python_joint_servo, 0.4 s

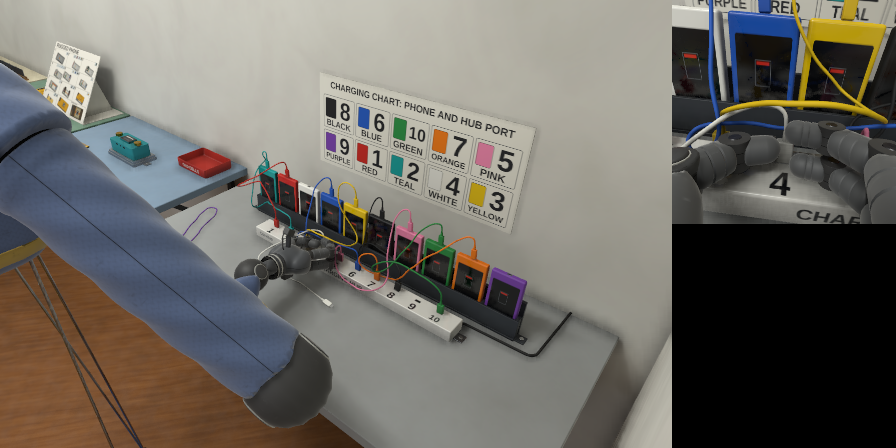R joints 30 43 -88 105 56 -31 128, 750 -154 904, 96 16 -22, 17 -99 2, 5, tips 0 -15 159, 15 10 161, -15 16 161. Torso joints 914. Base. Camera 35 -951 1661, 58 61 -54, 73 -69 1
arm.servo_j([0.522, 0.758, -1.542, 1.830, 0.972, -0.548, 2.236])
arm.gripper.move(0.005)
arm.move_thumb(0.000, -0.015, 0.159)
arm.move_index(0.015, 0.010, 0.161)
arm.move_middle(-0.015, 0.016, 0.161)
torso.move(0.914)
base.move(0.000, 0.000, 0.000)

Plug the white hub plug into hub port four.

arm.servo_j([0.520, 0.760, -1.541, 1.834, 0.968, -0.552, 2.232])
arm.gripper.move(0.000)
arm.move_thumb(0.000, 0.001, 0.148)
arm.move_index(0.015, -0.003, 0.152)
arm.move_middle(-0.015, 0.000, 0.152)
torso.move(0.913)
